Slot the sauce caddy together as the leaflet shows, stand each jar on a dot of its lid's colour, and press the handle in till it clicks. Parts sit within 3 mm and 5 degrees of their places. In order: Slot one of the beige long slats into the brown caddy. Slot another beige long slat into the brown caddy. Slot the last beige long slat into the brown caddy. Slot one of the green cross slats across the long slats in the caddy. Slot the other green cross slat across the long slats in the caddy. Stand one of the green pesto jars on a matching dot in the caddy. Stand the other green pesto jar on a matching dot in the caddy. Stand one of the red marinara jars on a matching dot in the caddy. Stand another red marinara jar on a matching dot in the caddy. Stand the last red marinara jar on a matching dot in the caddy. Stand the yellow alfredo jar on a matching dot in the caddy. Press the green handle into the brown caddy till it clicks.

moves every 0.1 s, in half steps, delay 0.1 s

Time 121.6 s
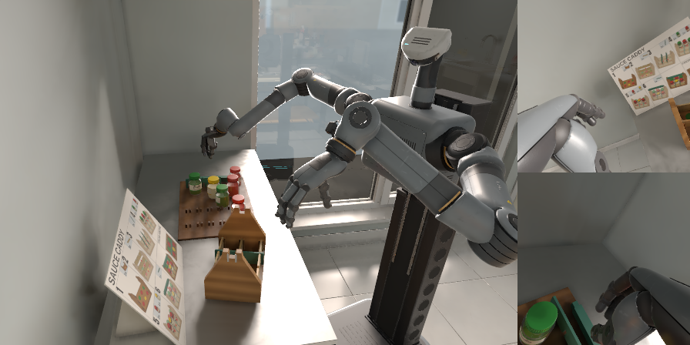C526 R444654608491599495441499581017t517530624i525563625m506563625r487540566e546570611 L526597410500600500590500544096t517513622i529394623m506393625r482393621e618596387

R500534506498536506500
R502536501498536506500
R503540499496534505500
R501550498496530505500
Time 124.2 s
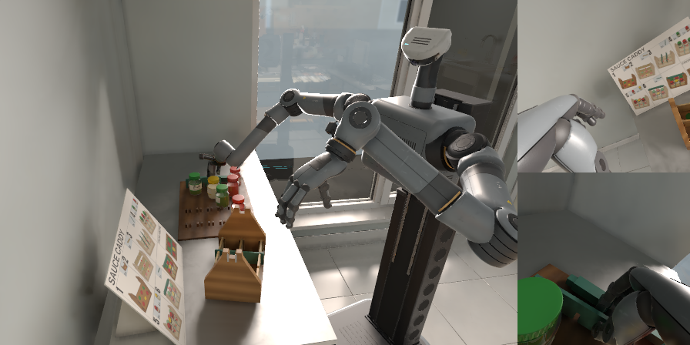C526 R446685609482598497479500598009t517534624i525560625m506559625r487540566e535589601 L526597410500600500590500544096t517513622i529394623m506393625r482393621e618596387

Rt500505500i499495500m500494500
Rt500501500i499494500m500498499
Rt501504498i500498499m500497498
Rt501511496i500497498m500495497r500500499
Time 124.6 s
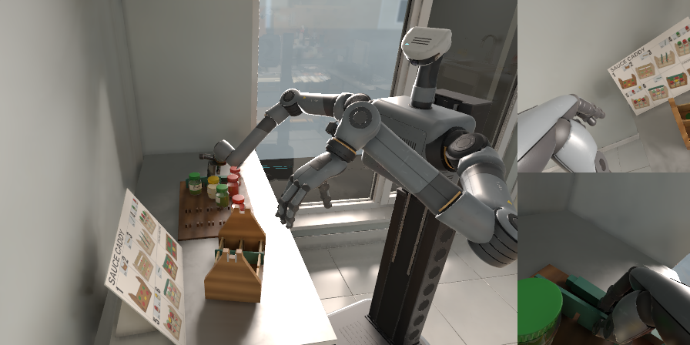C526 R446685609482598497479500598003t516535624i524555625m506555625r487540566e535589601 L526597410500600500590500544096t517513622i529394623m506393625r482393621e618596387

Rt502517494i500495497m500493497r500500497
Rt502517494i499492497m500492496
R500496500r500500497
R500480500r500500497
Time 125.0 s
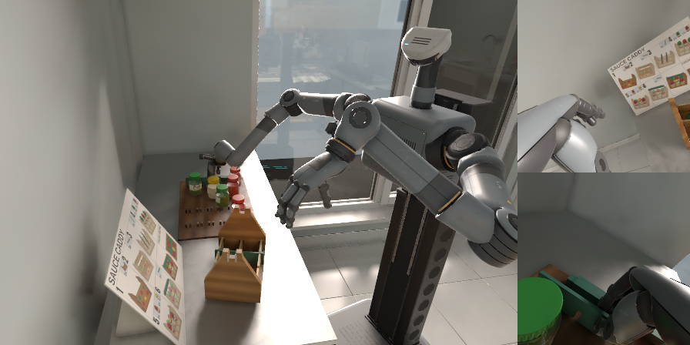C526 R446685609482598497479500598001t517538623i524556625m506554625r487540564e535589601 L526597410500600500590500544096t517513622i529394623m506393625r482393621e618596387

R500462500r500500497
R501444498e510462513
R501430498r500500497
R500412494500496500500
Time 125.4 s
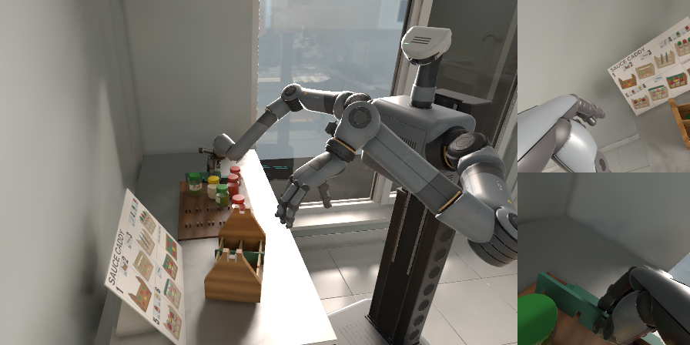C526 R445678609482598497479500598001t517538623i524556625m506554625r487540560e536585603 L526597410500600500590500544096t517513622i529394623m506393625r482393621e618596387

R502406484499490497500
R500420461499480497500r500501499
R499446439500468500500
R498472430500464500500
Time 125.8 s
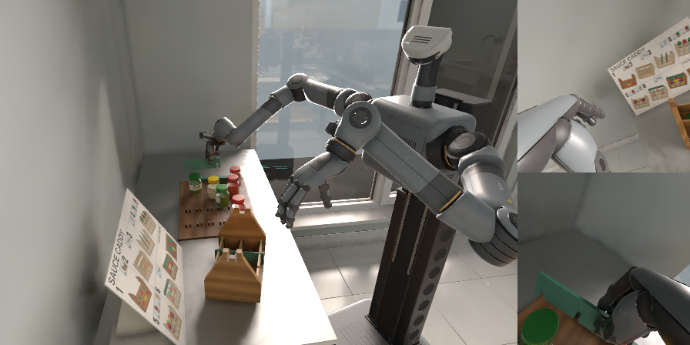C526 R446658603483598495469500595001t517538623i524556625m506554625r487541558e541575608 L526597410500600500590500544096t517513622i529394623m506393625r482393621e618596387

R497488428500462500500r500501499
R497500428500462500500
R498504430500462500500
R499504428500462500500
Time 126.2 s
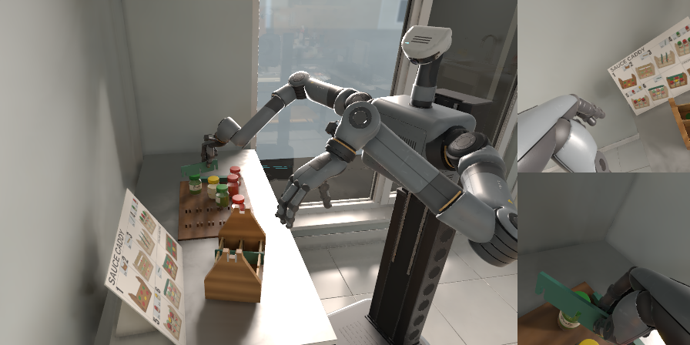C526 R445656587485598491443499582001t517538623i524556625m506554625r487542557e542573609 L526597410500600500590500544096t517513622i529394623m506393625r482393621e618596387

R499502426498462499500
R499502428498462499500
R499502428500462500500e491496490
R498502430500462500500e491496490
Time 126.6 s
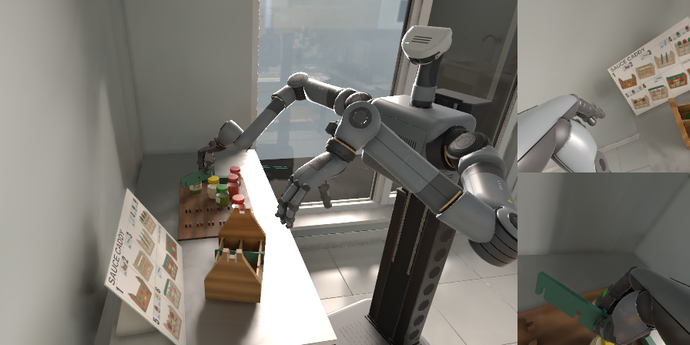C526 R445657572489598487422500563001t517538623i524556625m506554625r487542557e542574608 L526597410500600500590500544096t517513622i529394623m506393625r482393621e618596387

R501502429500462500500
R502504430500462500500
R503504428498462499500
R504502431497462501500
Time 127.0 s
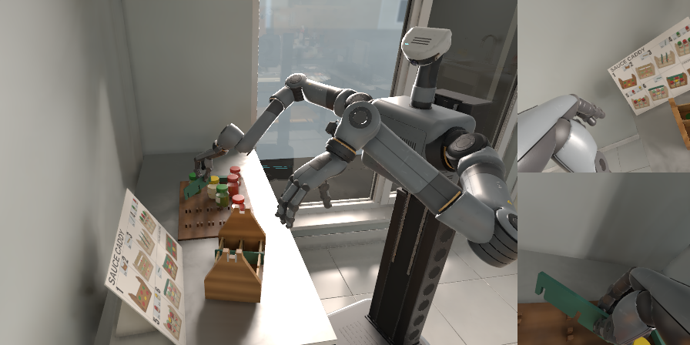C526 R445658558493599485409500541001t517538623i524556625m506554625r487542557e539574606 L526597410500600500590500544096t517513622i529394623m506393625r482393621e618596387

R506502431499462502500
R509502430500462500500
R509500430500462500500
R509502430500462500500
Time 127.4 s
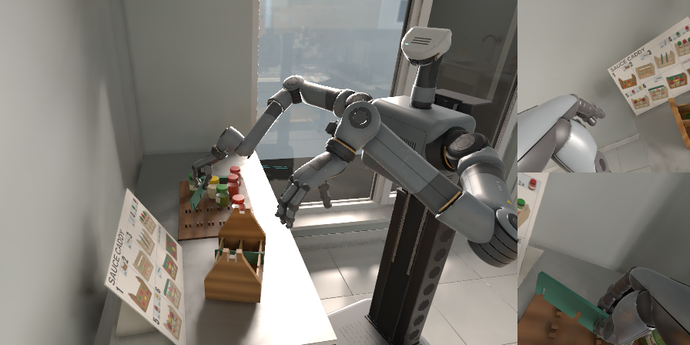C526 R447658541498598483401500510001t517538623i524556625m506554625r487542557e536576603 L526597410500600500590500544096t517513622i529394623m506393625r482393621e618596387

R511502431500462500500
R515502431498462499500e483498478
R517502431498462499500
R517502431500462500500
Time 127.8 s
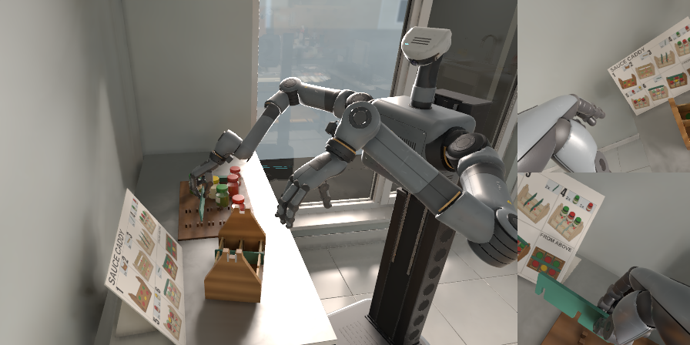C526 R449659526503598483402500482001t517538623i524556625m506554625r487542557e533577599 L526597410500600500590500544096t517513622i529394623m506393625r482393621e618596387

R519504432500462500500
R519502432500462500500t501516494i499491496m500493497r500501499
R522502434500462500500
R523500432500462500500
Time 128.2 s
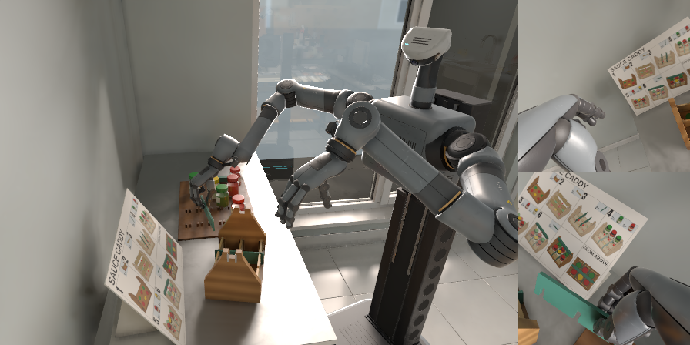C526 R453659513507598484410500457001t516538623i524556625m506554625r486542557e529578593 L526597410500600500590500544096t517513622i529394623m506393625r482393621e618596387

R525502432500464500500
R527502433500462500500e482492460
R527502433500462500500
R527500433500462500500
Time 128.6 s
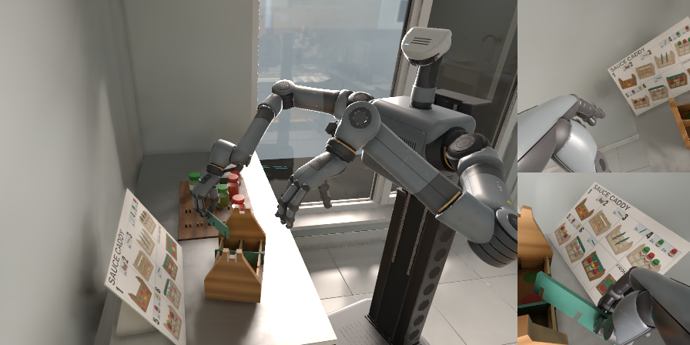C526 R459660496512598487428499431001t516538623i524555624m506555625r486543556e524577585 L526597410500600500590500544096t517513622i529394623m506393625r482393621e618596387

R531504435500462500500
R531502435500462500500
R529502434500462500500
R529502434500462500500
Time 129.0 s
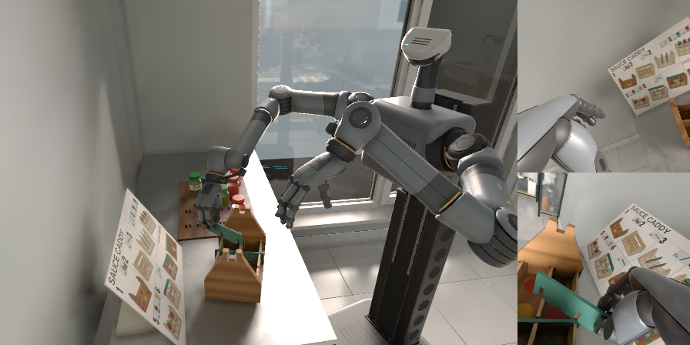C526 R466661482515598491450500414001t516538623i524555624m506555625r486543556e521580576 L526597410500600500590500544096t517513622i529394623m506393625r482393621e618596387

R531502435500462500500
R531502433500462500500e492522441
R529504434500462500500
R527506438500464500500
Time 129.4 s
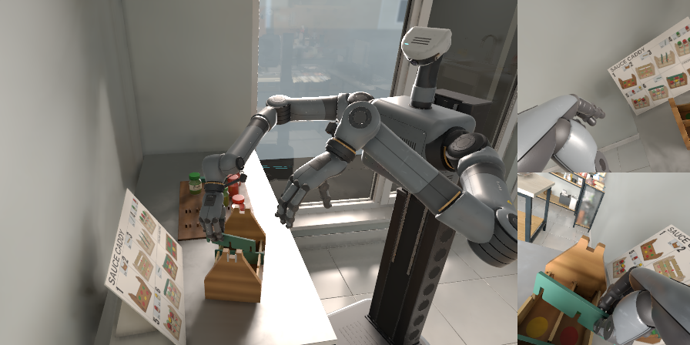C526 R472661468517598495476499403001t516538623i524555624m506555625r486543556e518586564 L526597410500600500590500544096t517513622i529394623m506393625r482393621e618596387

R526516446500468500500
R515526463499480502500
R507536481499490502500
R501526496
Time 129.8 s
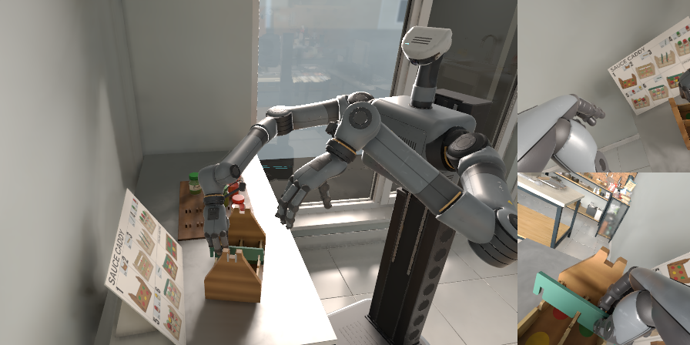C526 R477666458517598499496499400001t516538623i524555624m506555625r486543556e518592551 L526597410500600500590500544096t517513622i529394623m506393625r482393621e618596387

R502508501500500500500
hold
R500498500
hold
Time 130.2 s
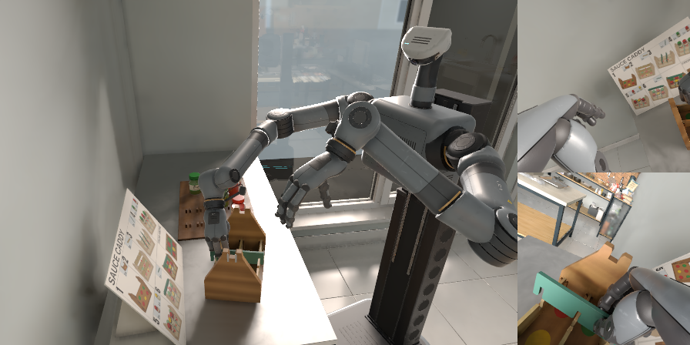C526 R477668458517598499497499400001t516538623i524555624m506555625r486543556e519595549 L526597410500600500590500544096t517513622i529394623m506393625r482393621e618596387

R500500500
R499500502498500499500
R499500504496500500500
R499500504496500500500
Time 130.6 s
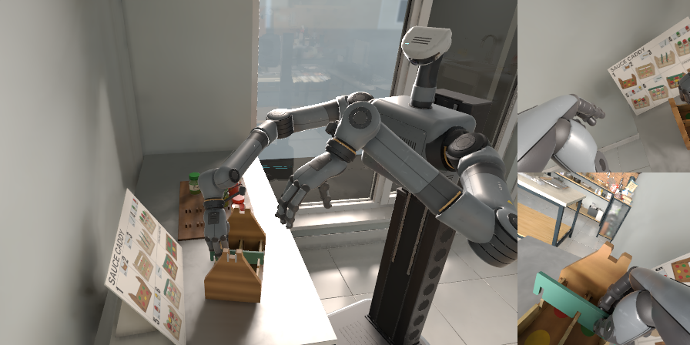C526 R477668458518598498497498400001t516538623i524555624m506555625r486543556e519595550 L526597410500600500590500544096t517513622i529394623m506393625r482393621e618596387

R500500504494500500500
R500502504494500500500
R499502504494500500500
R499502504494500500500
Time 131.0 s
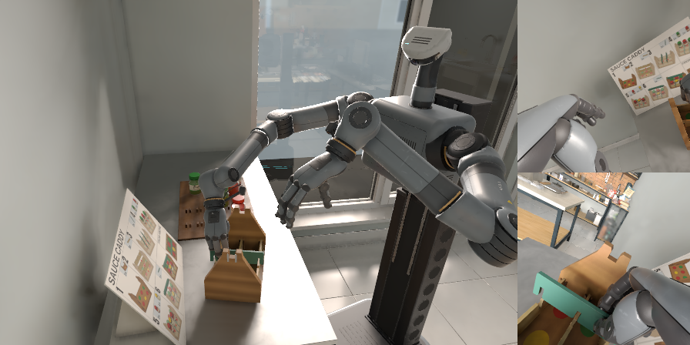C526 R477668458517598494497495400001t516538623i524555624m506555625r486543556e519596552 L526597410500600500590500544096t517513622i529394623m506393625r482393621e618596387

R499504504494500500500
R501510503
R501518503
R500524500
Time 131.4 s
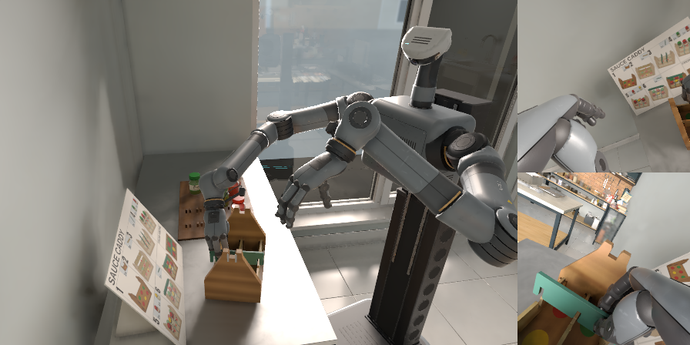C526 R476670459518598490497491401001t516538623i524555624m506555625r486543556e519598553 L526597410500600500590500544096t517513622i529394623m506393625r482393621e618596387

R500526500e502508490
R500530500t503515495
R500534500
R502536501
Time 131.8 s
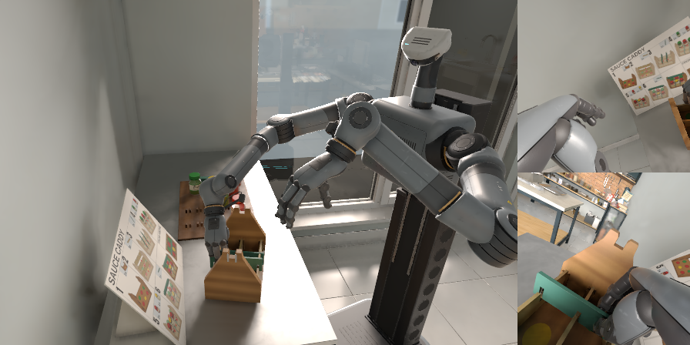C526 R476676459518598490497491400001t517538623i524555624m506555625r486543556e520600551 L526597410500600500590500544096t517513622i529394623m506393625r482393621e618596387

R500534500
R500528500
R500520500
R500510500
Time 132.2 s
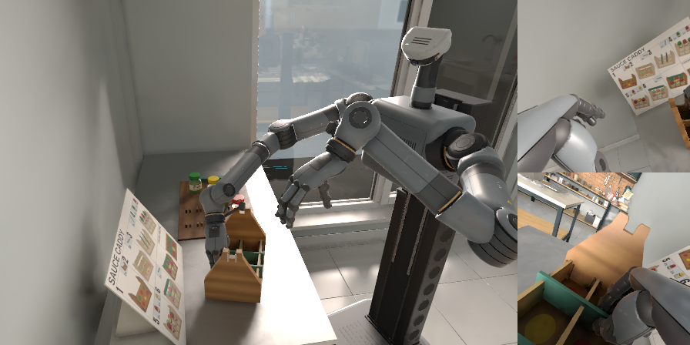C526 R476683459518598490497491400001t517538623i524555624m506554625r486543556e521605548 L526597410500600500590500544096t517513622i529394623m506393625r482393621e618596387

hold
hold
Rt501508498i500496499m500496499
Rt501500500i500499500m500499500
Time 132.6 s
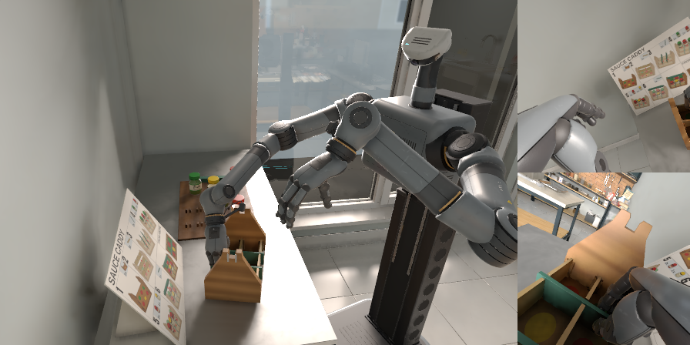C526 R476684459518598490497491401001t517538623i524555624m506555625r486543556e522605547 L526597410500600500590500544096t517513622i529394623m506393625r482393621e618596387

Rt500499500i500501500m500501500
Rt500499500i500501500m500502500
Rt500498500i500502500m500502500
Rt500498500i500503500m500503500
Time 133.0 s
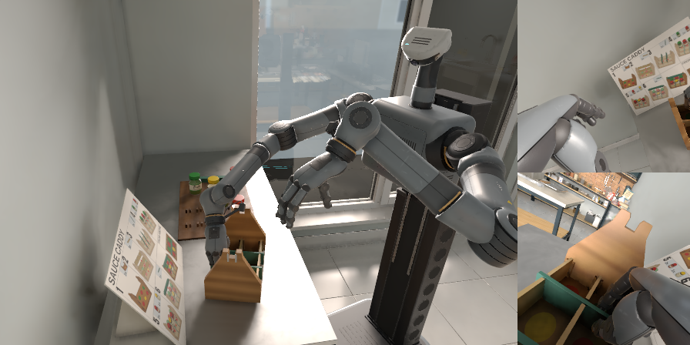C526 R476684459518598490497491400005t517535624i524557625m506557625r486543556e522605547 L526597410500600500590500544096t517513622i529394623m506393625r482393621e618596387

Rt500494500i501506500m500507500r500498504
Rt500496500m500506499r500497506
Rr500498508
hold
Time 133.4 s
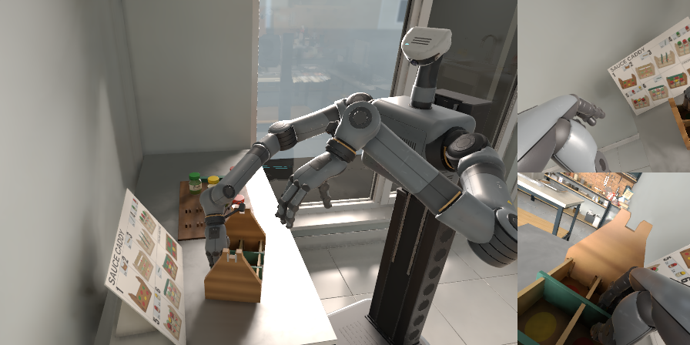C526 R476684459518598490497491401016t517531624i525563625m506563625r487540561e522605547 L526597410500600500590500544096t517513622i529394623m506393625r482393621e618596387

Rr500500504
hold
R500490500r500500502
R500470500
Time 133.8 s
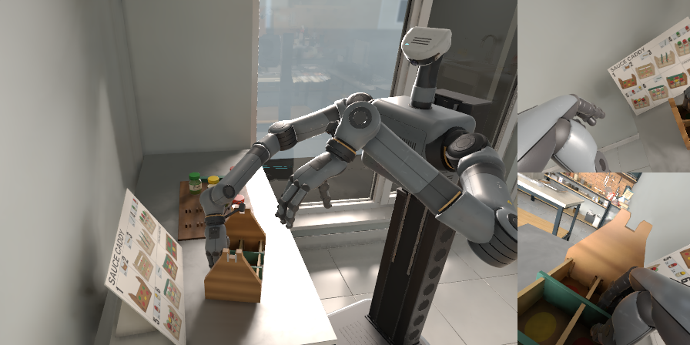C526 R476684459518598490497491401016t517530624i525563625m506563624r487540566e522605547 L526597410500600500590500544096t517513622i529394623m506393625r482393621e618596387

R499450502
R500434500e488458525
R502420501e487450527
R500408500e491448529
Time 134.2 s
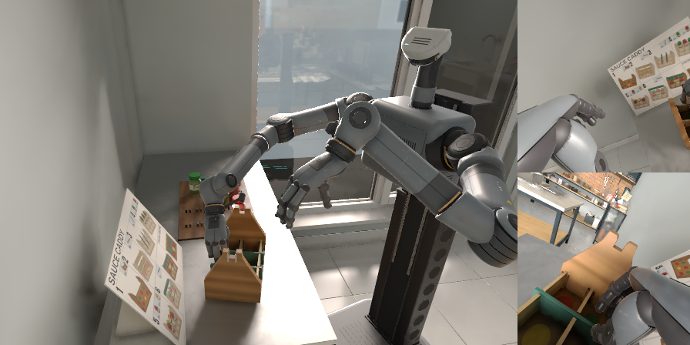C526 R476672459517598490497491401016t517530624i525563625m506563624r487540567e520600552 L526597410500600500590500544096t517513622i529394623m506393625r482393621e618596387

R500402500e492448525
R502400501e495450524
R502404501e495456517
R500414500e498458514
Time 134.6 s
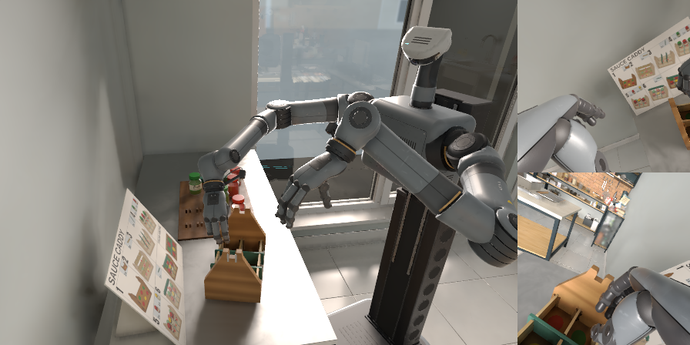C526 R476651459517598490497491400016t517530624i525563625m506563624r487540567e518589557 L526597410500600500590500544096t517513622i529394623m506393625r482393621e618596387

R500430500
R498446499500500500500
R501466498
R500486500
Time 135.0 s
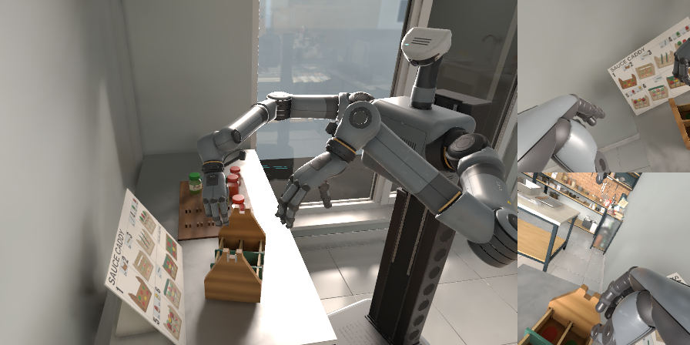C526 R476637459517598490497491401016t517530624i525563625m506563624r487540567e517581559 L526597410500600500590500544096t517513622i529394623m506393625r482393621e618596387

hold
hold
hold
R493504519500508500500t500495500i500505500m500505500
R484510539502518501500t500489500i501511500m500511500
